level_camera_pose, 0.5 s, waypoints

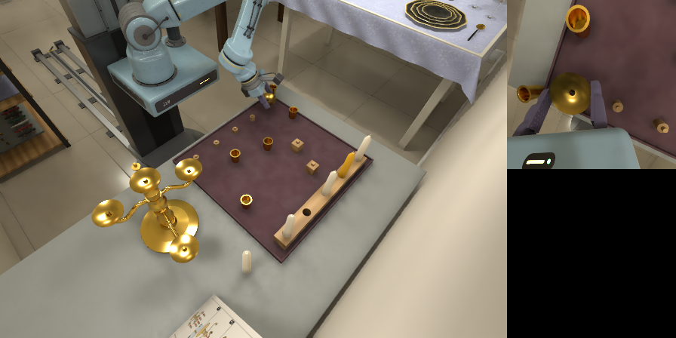R 57 629 712, 52 85 -9, -16 0 -99, 60. Camera 684, 2 82 58, 100 -2 0
R514657428552585491484500401060

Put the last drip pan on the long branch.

R478645397545585473448499414050
